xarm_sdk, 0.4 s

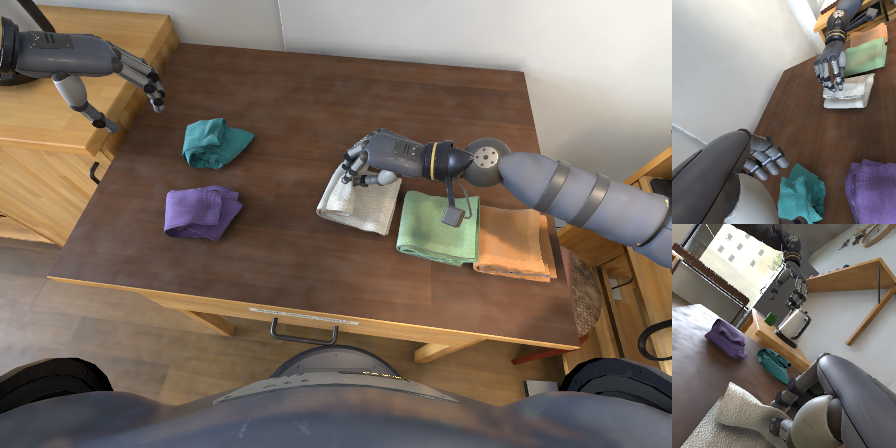R 468 -28 859, 16 56 -81, 24 77 59, 3, tips 15 35 124, 22 53 126, 1 52 127, -12 48 122, -28 49 109. L 488 301 993, 7 -12 -99, -50 86 -14, 56, tips 15 -11 124, 21 -82 125, 4 -82 125, -12 -82 122, -28 -85 109. Base. Head 0 62. Camera 115 0 1347, 47 0 -88, 0 -100 0
right.set_servo_cartesian([468.5, -28.0, 859.1, 144.1, -0.6, 163.0])
right.set_gripper_position(23)
right.move_thumb(14.6, 35.2, 124.0)
right.move_index(21.7, 53.1, 126.5)
right.move_middle(0.8, 52.4, 127.0)
right.move_ring(-12.4, 48.0, 122.0)
right.move_little(-27.9, 48.5, 109.2)
left.set_servo_cartesian([487.7, 300.8, 993.0, -172.1, 0.1, -150.0])
left.set_gripper_position(495)
left.move_thumb(15.0, -11.4, 124.2)
left.move_index(20.8, -82.5, 125.1)
left.move_middle(4.2, -82.1, 125.3)
left.move_ring(-12.3, -82.5, 121.7)
left.move_little(-27.7, -84.5, 109.3)
base.move(0.0, 0.0, 0.0)
head.move(0.0, 62.0)

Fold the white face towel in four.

right.set_servo_cartesian([465.9, -38.1, 849.7, 140.0, -0.4, 163.0])
right.set_gripper_position(0)
right.move_thumb(19.5, 68.9, 108.3)
right.move_index(19.0, 29.3, 115.6)
right.move_middle(4.6, 39.2, 119.7)
right.move_ring(-12.2, 47.1, 121.5)
right.move_little(-27.8, 49.3, 109.2)
left.set_servo_cartesian([487.6, 300.9, 992.9, -172.1, 0.1, -150.0])
left.set_gripper_position(497)
left.move_thumb(15.1, -11.2, 124.2)
left.move_index(20.8, -82.7, 125.1)
left.move_middle(4.3, -82.7, 124.6)
left.move_ring(-12.3, -82.6, 121.7)
left.move_little(-27.6, -84.5, 109.3)
base.move(-0.1, 0.0, 0.0)
